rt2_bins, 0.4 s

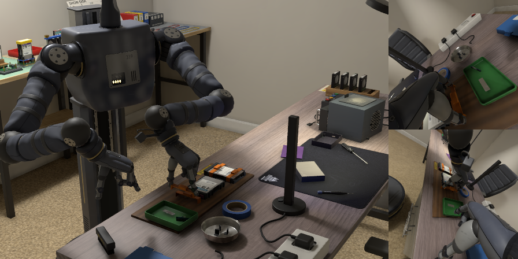R 528 -268 113, 0 0 -100, 23 97 0, 67, tips 15 -10 124, 15 100 126, 6 44 74, -10 40 66, -22 39 59. L 535 -56 60, 0 0 -100, -95 -31 0, 54, tips 15 1 125, 15 -92 127, 6 -44 63, -10 -41 57, -22 -41 52. Base. Camera 1704 -905 798, -74 57 -36, 61 79 -1

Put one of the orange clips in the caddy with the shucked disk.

0 128 128 128 128 128 128 77 128 128 128 128 128 128 128 128 128 128 128 128 128 128 128 115 179 127 128 128 128 154 129 128 128 128 128 128 128 127 128 128 127 127 128 127 127 128 128 128
